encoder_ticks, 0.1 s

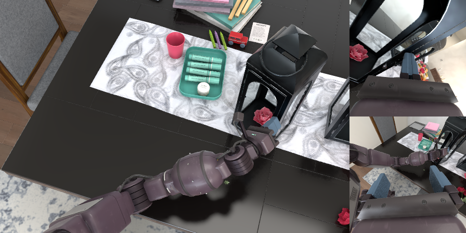R joints 85 49 -21 138 -95 64 15, 451 8 478, 15 92 -36, 98 -9 19, 94. L joints 53 29 -4 88 -25 -45 -88, 866 339 243, 95 31 -2, 24 -69 68, 0. Torso joints 163. Camera 349 -16 1292, 21 43 -88, 89 -46 -1
3016,2603,1811,3622,963,2771,2217,94,2648,2378,2003,3049,1761,1535,1041,0,163

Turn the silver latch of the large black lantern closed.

3016,2604,1811,3622,964,2771,2216,94,2640,2364,2031,3054,1766,1545,1079,0,163
